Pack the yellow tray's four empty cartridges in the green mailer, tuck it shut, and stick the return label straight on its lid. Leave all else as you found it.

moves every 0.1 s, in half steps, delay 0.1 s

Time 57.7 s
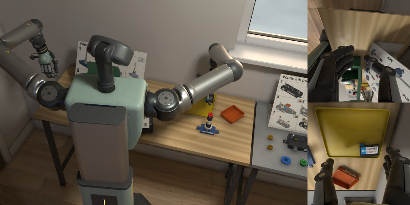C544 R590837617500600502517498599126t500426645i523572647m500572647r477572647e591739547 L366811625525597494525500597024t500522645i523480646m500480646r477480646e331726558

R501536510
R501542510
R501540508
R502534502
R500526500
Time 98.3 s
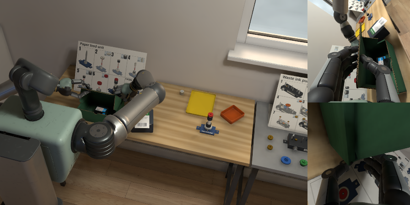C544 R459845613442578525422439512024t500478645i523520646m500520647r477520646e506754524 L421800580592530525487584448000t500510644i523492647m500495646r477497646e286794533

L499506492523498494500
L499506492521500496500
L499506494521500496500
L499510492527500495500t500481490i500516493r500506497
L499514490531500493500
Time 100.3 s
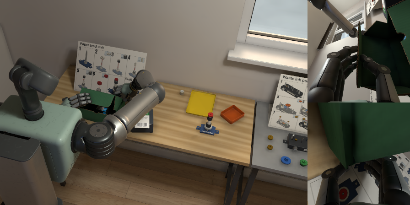C544 R459845613443578525422439513024t500478645i523520647m500520647r477520646e506754524 L420816578592468524514581556000t500510644i523491647m500494646r477498646e294815515

L503512508533500491500
L503508506525498494500
L502504504516498498500
Ri500500499
L500498500504498498500
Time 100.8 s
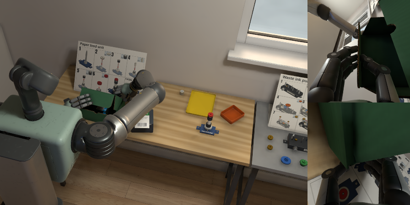C544 R459845613443578525422439513024t500478645i523521647m500520647r477520646e506754524 L421818580590459517518569571000t500510644i523491647m500494646r477498646e298816518

Ri500499499
hold
L500496498498500502500t500485493i500513495m500509496r500504499
L499492494485500505500t500495498i500505499m500503499r500501500
Ri500499501 L497486490473498507500t500501500i500499500m500499500r500499500e475490489
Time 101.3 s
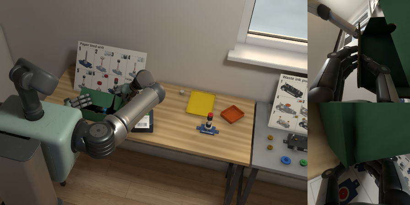C544 R459845614443578525422439513024t500478645i523520646m500520647r477520646e506754524 L421817580590461518517572567000t500510645i523491647m500494646r477497647e298816517

L497484488467498509500
L497484488465500509500t500501499i500499499m500499499r500499499
L497486490465500509500
L499484492465500509500t500503500i500498500m500497500r500497500
L499484492465500509500t500507500i500494500m500492500r500491500
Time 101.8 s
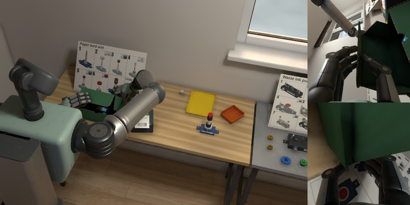C544 R459845613442578525422439512024t500478645i523519647m500520647r477520646e506754524 L420813577593476529510591540003t500512644i523489647m500492646r477495646e290812514

Ri500501500 L499482492467500509500t500510501i500489500m500488500r500485500
L499482494467500509500t500512500i500485499m500487500r500484500
L498480496465500511500t500513500i500485499m500487500r500485500
L500480496465500511500t500513500m500488500r500487500
L500482496465500509500t500514500i500491500m500488500r500487500
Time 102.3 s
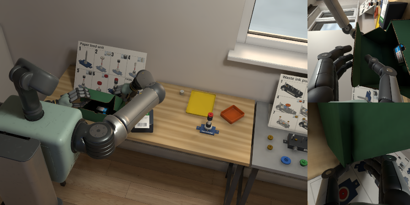C544 R459845613442578525422439512024t500478645i523520647m500520647r477520646e506754524 L420809577594496534502600508034t500527645i523471646m500475646r477476646e285807515

L500482498465502509500t500512500i500492500m500489500r500488500
L502482498467500511500t500508500i500495500
L505482490470496517500t500504500
L508486481474492521500
L508488481477488526500
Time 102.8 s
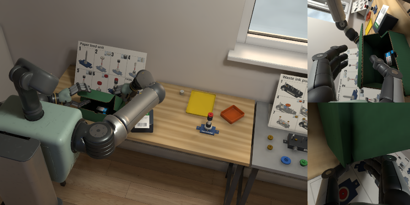C544 R459845613442578525422439512024t500478645i523520647m500520647r477520646e506754524 L420806576592516535491598480055t500537645i523465646m500465646r477465646e283802520

L510490483477488528500
L511490487477490526500
L511490487477490526500
L511488487477488528500
L513486489475488528500
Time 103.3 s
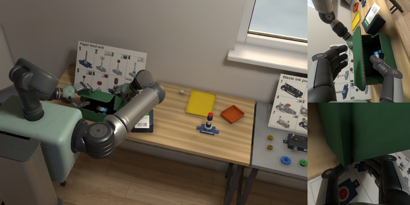C544 R459845613443578525422439512024t500478645i523520647m500520647r477520646e506754524 L423804572579548538471585455055t500537645i523464646m500464646r477464646e295795541

L515482493475488528500
L515484495475488528500e595406598
L515484495475488530500e590384587
L516484500477488530500e584378569
L518482502477488528500e578378548
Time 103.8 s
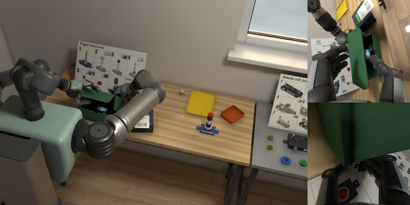C544 R459845613442578525422439512024t500478645i523520647m500520647r477520646e506754524 L427800571560573533458563435055t500537645i523464646m500464646r477464646e319769565

L518482504475488528500e567380533
Re495506506 L519482510475488528500e566384521
L523482514477488528500e569394509
L524482521477488526500e574408499
L526486525479488524500e571422493
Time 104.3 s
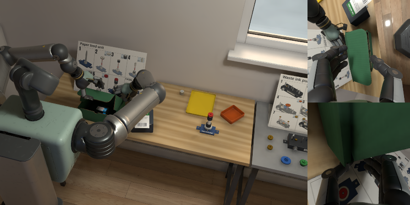C544 R459845613442578525422439512024t500478645i523520647m500520647r477520646e506754524 L433796574535592519454535418055t500537645i523464646m500464646r477464646e338739569

L525490533486492515500e553442491
L523494534493496505500e535462491
L512498521e519482496
hold
L498498498
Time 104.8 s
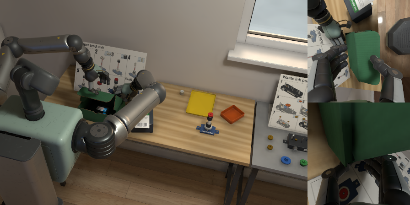C544 R459845613442578525422439512024t500478645i523520647m500520647r477520646e506754523 L438795581528595514456526414055t500537645i523464646m500464646r477464646e346729568

hold
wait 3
L496500500
hold
hold
hold
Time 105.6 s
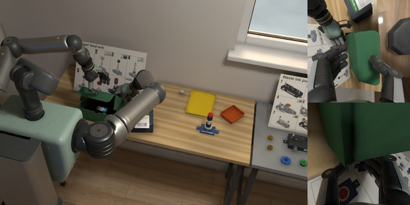C544 R459845613442578525422439512024t500478645i523520647m500520647r477520646e506754523 L438795581528595514456526414055t500537645i523464646m500464646r477464646e345730568

L503508492502508500500
L505518486502514500500e502502500
L502530484506510499500e496492498
L497536486513504495500e492490497
L495540489515500495500e492496499
